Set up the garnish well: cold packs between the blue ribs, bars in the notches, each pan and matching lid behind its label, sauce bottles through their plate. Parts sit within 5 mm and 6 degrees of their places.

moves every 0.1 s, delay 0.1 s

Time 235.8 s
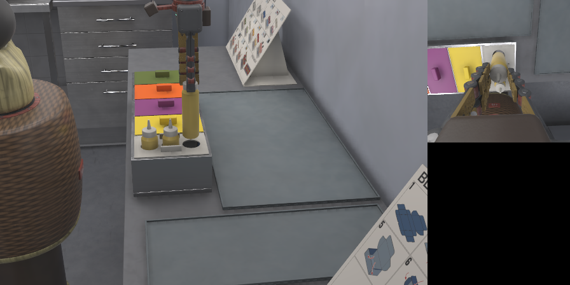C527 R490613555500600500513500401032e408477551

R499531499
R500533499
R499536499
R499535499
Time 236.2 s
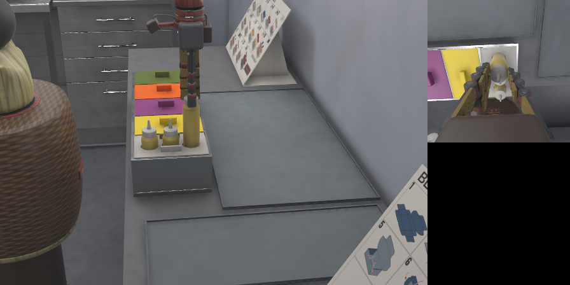C527 R490624555500600500512500401032e415480552

R498532499
R499528499
R499521499
R499513499
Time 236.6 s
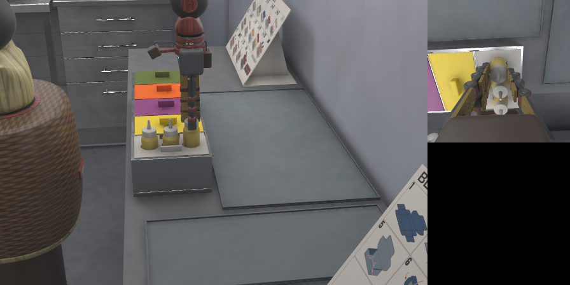C527 R490638555500600500512500401032e425486552

hold
hold
R499498499
hold
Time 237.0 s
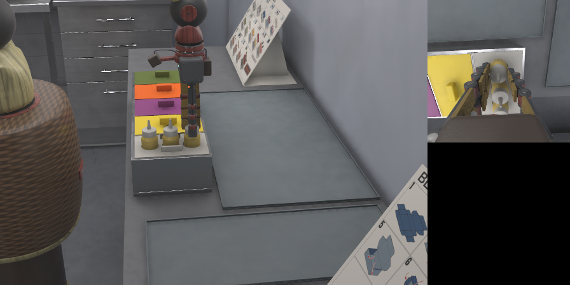C527 R490641555501600500512500401032e427487552

hold
hold
hold
R498499499500500500521
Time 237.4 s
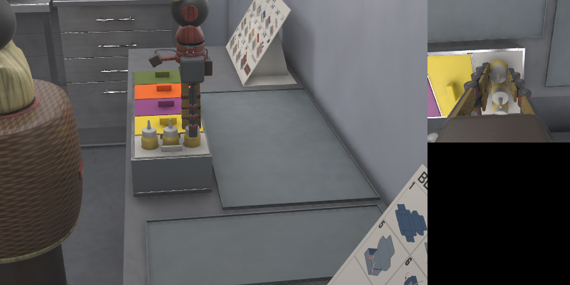C527 R490641555500600500513500401032e427487552

hold
hold
hold
hold
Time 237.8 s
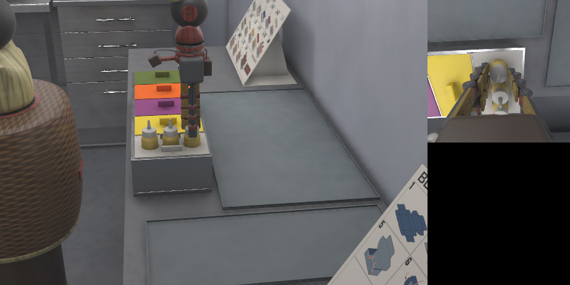C527 R490641555500600500512500401039e427487552

hold
R499495499
R498486500
R498474500
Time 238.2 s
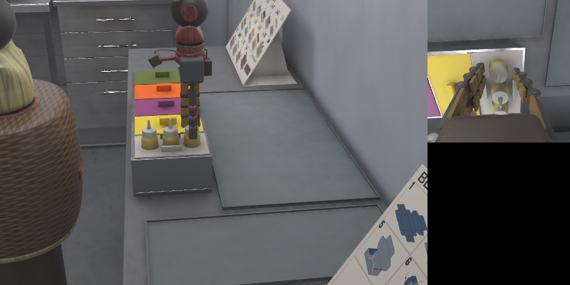C527 R490641555500600500513500401053e427487552

R498460499
R497451499
R492447498
R484451497
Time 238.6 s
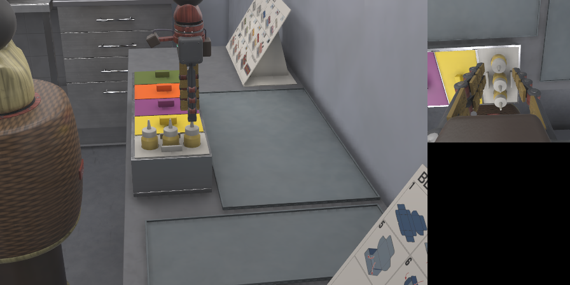C527 R490627555500600500513500401053e417481552

R477458496
R473467496
R476477496
R482485497
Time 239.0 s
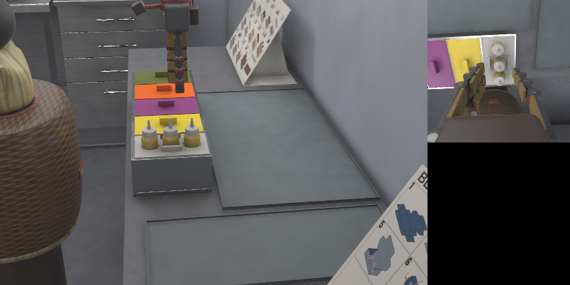C527 R482610554501600500513500401053e400475551

R491493498
hold
hold
hold
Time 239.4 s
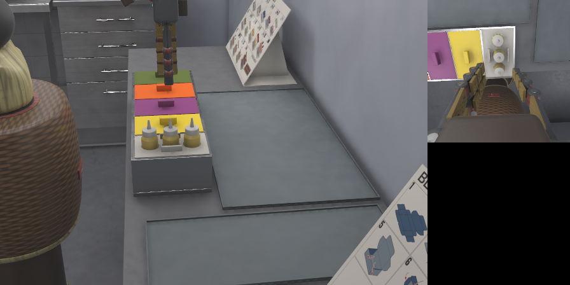C527 R477607553500600500513500401053e394474551

R498498499
hold
R498498499
R498498499
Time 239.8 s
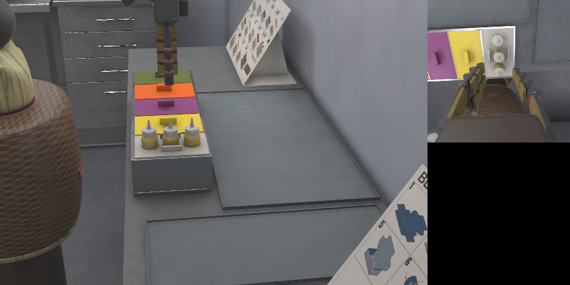C527 R477607553500600500513500401053e394474551

hold
hold
hold
hold
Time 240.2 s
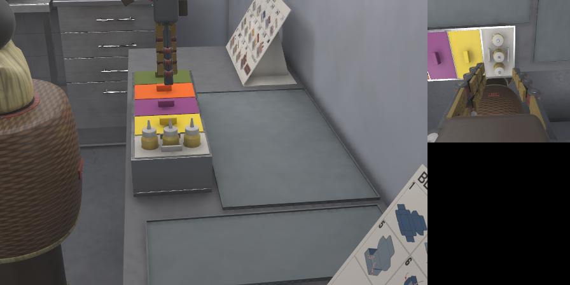C527 R477607553500600500513500401053e394473551

hold
hold
hold
hold
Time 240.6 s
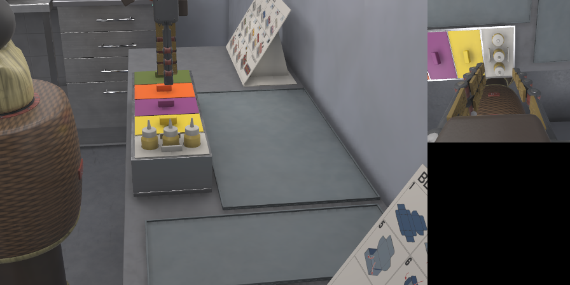C527 R477607553500600500513500401053e394473551

done
